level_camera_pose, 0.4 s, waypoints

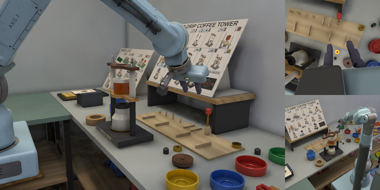R 141 152 792, 34 79 51, 82 1 -57, 34. Camera 1146, 0 21 98, 100 0 0
R535538448534579551582501443034

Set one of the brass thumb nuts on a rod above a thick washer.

R563566440535579551583500444034
